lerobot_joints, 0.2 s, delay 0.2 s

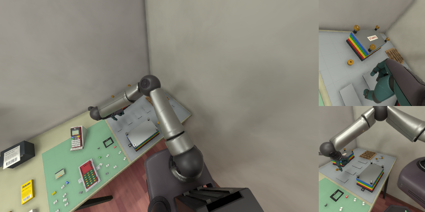R joints -12 68 55 84 88 -82 -51, 524 315 928, -1 0 -100, 79 -61 -1, 26, tips 15 18 125, 15 75 125, 6 43 74, -10 40 66, -21 39 60. Torso joints 760. Base. Camera 14 134 1638, 58 -17 -80, -28 -96 0
{"j1.pos": -12.2, "j2.pos": 68.0, "j3.pos": 55.3, "j4.pos": 83.6, "j5.pos": 87.6, "j6.pos": -82.3, "j7.pos": -51.2, "grip.pos": 27, "thumb_x.pos": 15.2, "thumb_y.pos": 18.5, "thumb_z.pos": 124.7, "index_x.pos": 15.5, "index_y.pos": 74.6, "index_z.pos": 125.1, "middle_x.pos": 6.4, "middle_y.pos": 43.4, "middle_z.pos": 74.3, "ring_x.pos": -9.9, "ring_y.pos": 39.9, "ring_z.pos": 66.2, "little_x.pos": -21.4, "little_y.pos": 39.0, "little_z.pos": 59.9, "t1.pos": 760.0, "forward.pos": 0.0, "left.pos": 0.0, "turn_left.pos": 0.0}

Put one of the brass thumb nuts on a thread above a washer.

{"j1.pos": -16.3, "j2.pos": 76.7, "j3.pos": 52.0, "j4.pos": 63.8, "j5.pos": 83.1, "j6.pos": -74.0, "j7.pos": -67.9, "grip.pos": 24, "thumb_x.pos": 15.3, "thumb_y.pos": 20.1, "thumb_z.pos": 124.1, "index_x.pos": 15.5, "index_y.pos": 73.3, "index_z.pos": 124.8, "middle_x.pos": 6.4, "middle_y.pos": 43.4, "middle_z.pos": 73.7, "ring_x.pos": -9.8, "ring_y.pos": 40.3, "ring_z.pos": 66.7, "little_x.pos": -21.3, "little_y.pos": 38.9, "little_z.pos": 58.9, "t1.pos": 760.0, "forward.pos": 0.0, "left.pos": 0.0, "turn_left.pos": 0.0}
